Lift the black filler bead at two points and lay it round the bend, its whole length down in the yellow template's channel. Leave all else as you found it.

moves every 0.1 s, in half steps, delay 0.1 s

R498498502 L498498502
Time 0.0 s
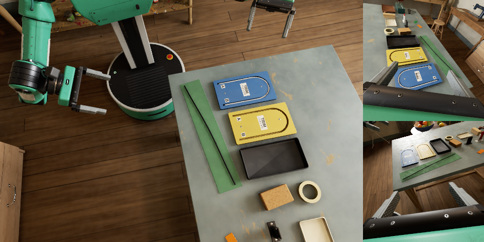C570 R430657329586551498499498400110e333702358 L561657384476546415403496526110e559701491

R507500508500502500500 L493500486
R519504516500506500500 L486504462502496498500
R535510528500510500500 L478508434507494497500
R548514535500514500500 L469510416509492498500
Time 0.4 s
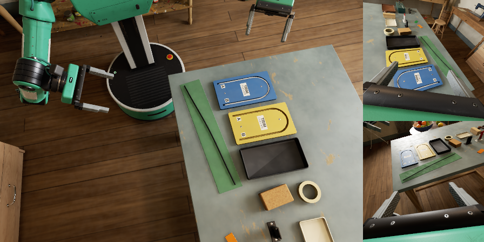C570 R435658332586551495495498400110e335703358 L559658376478548415403496523110e563697488

R553514540500516498500 L467512405507490497500
R553516540500518498500 L466514403507490497500e538446439
R552516542500518498500 L464514400509490498500e528462416
R553518540500518500500 L466516401509490498500e512484396
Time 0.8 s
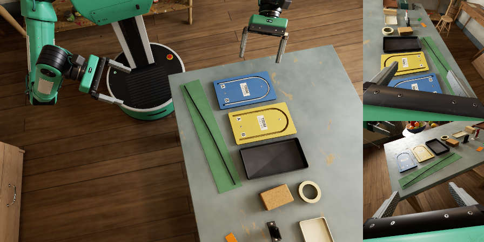C570 R445661339585551486484498401110e341706358 L553661358483553417402496517110e569688480

R553520540500518500500 L464518400509490498500e496504385
R553520540500520500500 L464518402509490498500e483514380
R553520540500520498500e564524516 L464518402509488496500e474516376
R553522538500520498500e565526520 L464522402511488496500
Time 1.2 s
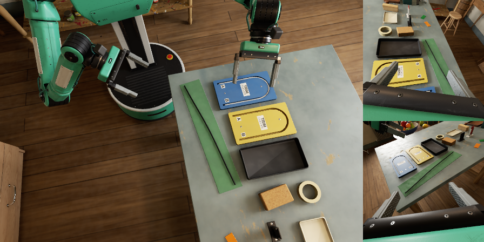C570 R457666347582551474471498404110e352709359 L547665337490559420401497510110e570686458

R551526538500522500500 L464524402511488498500
R551526538500522500500 L466526403511488498500
R551530538500524500500 L467530405513486499500
R550532535500526498480e555512518 L467532407515486499480
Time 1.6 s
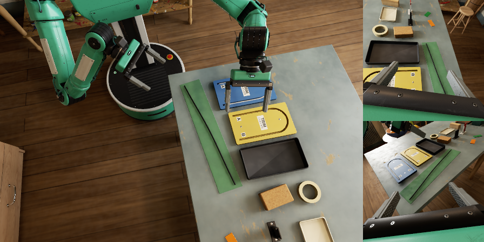C570 R470673355576551460454499411110e369715365 L540672314499567426400498499110e560688429

R548532535500524498500e519456459 L469532416513486499500
R539530529500520500500e486378393 L473530429511486498500
R530530521500520500469e487330372 L477528436510488500469
R529536519502522500500e517314393 L477532436512488501500
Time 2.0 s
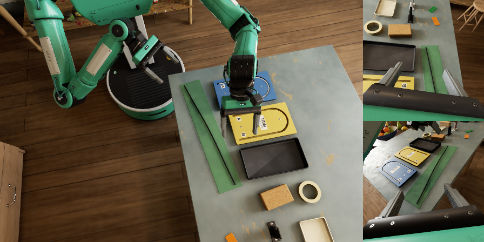C570 R478679361570550449441499419080e371704356 L535678299505573431400498491080e553687416

R533542519502526500500e555326428 L478540434514484501500
R533548517500530500473e583364467 L478548434516482501473
R531554517500534500500e597414497 L479556438518480502500
R528558514502536500489e597456517 L481562445518480502489
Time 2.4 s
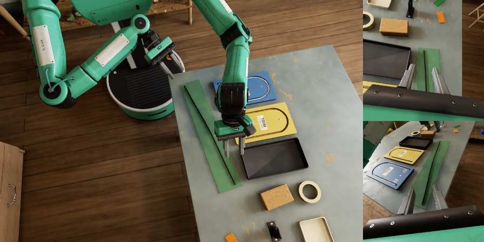C570 R486688364558549435426499433032e382671340 L532688285511580441402498479032e542683403

R523560509502538500500e586486527 L485566458518480502500e448476448
R515556505500534500500e570496527 L492560472518482504500e463470461
R506544501500526500500e549498521 L497546487514486503500
R500526500500516500500e526498512 L497528495508490502500
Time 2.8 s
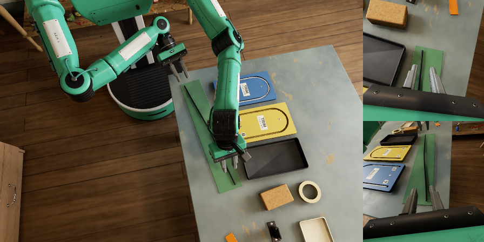C570 R491701366540549423412500453027e400665345 L530701277516587454406500466027e532679392

R498510500e507500504
R498502502 L496500501
hold
hold
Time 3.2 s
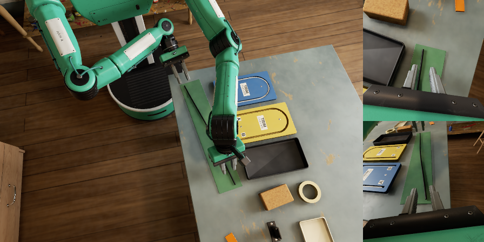C570 R491703365537550421409500458027e404665346 L530704276517588456407500463027e530678390

hold
hold
R496496501 L497494503
R495496503
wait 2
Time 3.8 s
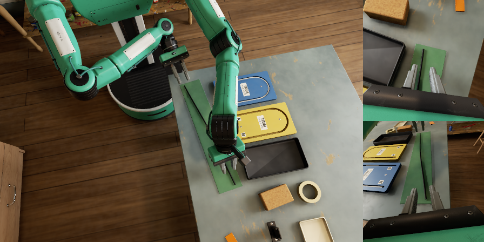C570 R490703365537550421409500458027e404665346 L530704277517588456407500463027e530678391

hold
R505504485500500500491e497480493 L498502500500500500491
R513510468e498460489 L500508498
R517512459e500450490 L502514498500498500500
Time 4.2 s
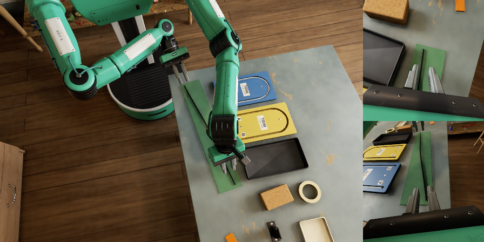C570 R492704362537550421409500458018e404661345 L530705276517588456407500463018e530678390

R517516461e503458495 L504518501
R514524466e505464497 L502526500
R509530475502498500500e506470499 L502530500
R505524487e510472502 L500524500
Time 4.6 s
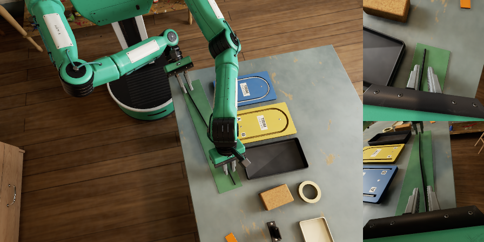C570 R495709355537550422410500457018e406653345 L531710276517588456407500463018e529680391

R501514496e506484501 L498514502
R498504502e502494500 L497504503
Re500498500 L497504503
hold
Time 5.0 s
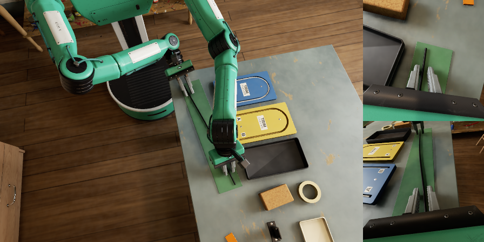C570 R496711354537550422410500457018e407650345 L531712276518588456407500463018e529681391

hold
R498500500 L498500502
R498498500500500500482 L498498502502500500482
hold
hold
